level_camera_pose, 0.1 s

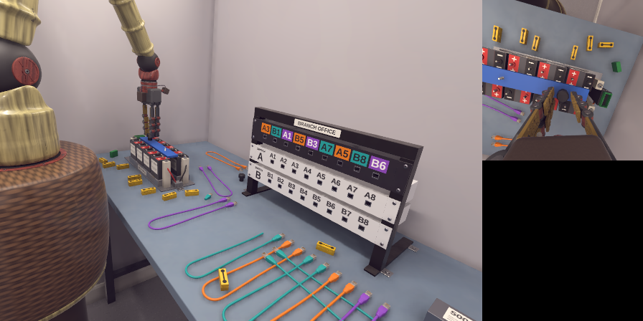R -357 292 1113, 0 100 1, -82 0 57, 36. Base. Camera 440, 3 33 94, 100 -9 0
R411573528500600501418500557036 B500500500

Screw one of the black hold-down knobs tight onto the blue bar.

R411573528500600500417500556013
